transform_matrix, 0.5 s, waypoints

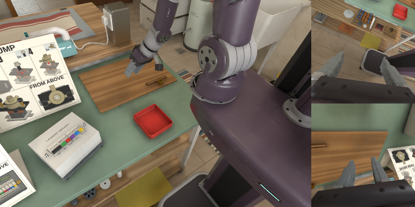R 113 -548 942, 38 -31 -87, 91 28 30, 42. L 313 209 1030, 9 -63 -77, -98 -20 6, 94. Base. Camera 430 30 1489, -41 -52 -75, -82 57 5
right matrix: -0.153 0.910 0.385 0.113 0.908 0.283 -0.310 -0.548 -0.391 0.302 -0.870 0.942; gripper: 0.042
left matrix: 0.191 -0.978 0.086 0.313 -0.750 -0.202 -0.629 0.209 0.633 0.056 -0.772 1.030; gripper: 0.094
base: 0.000 0.000 0.000

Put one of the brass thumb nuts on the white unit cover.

right matrix: -0.539 0.841 0.044 -0.014 0.840 0.541 -0.049 -0.534 -0.065 0.011 -0.998 0.922
left matrix: 0.191 -0.978 0.087 0.313 -0.750 -0.202 -0.629 0.208 0.633 0.055 -0.772 1.030
